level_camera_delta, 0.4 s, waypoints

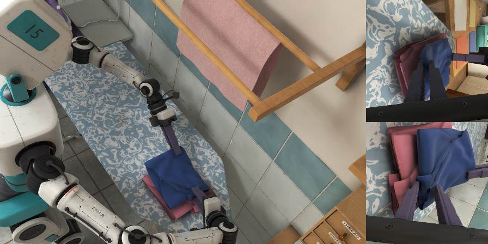R 234 1292 627, -25 59 77, -18 -81 56, 33. L 157 1261 788, 47 62 -62, 37 -78 -50, 9. Base. Camera 1361, 12 80 59, 99 -14 0

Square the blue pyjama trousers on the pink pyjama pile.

R496505506500500500481 L500500500500500500499 B500500500
